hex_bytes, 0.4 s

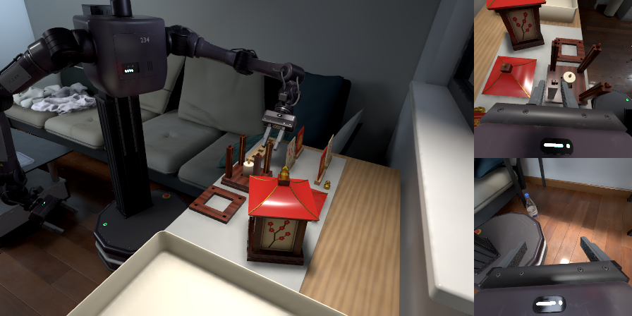R -639 815 858, 82 57 0, 0 0 -100, 110. L 138 438 863, -34 67 -66, -89 0 46, 32. Base. Camera 1338, 3 50 87, 100 -5 0

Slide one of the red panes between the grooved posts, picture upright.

8008008008008008000005F37524B17FF7F6800B4E800800800
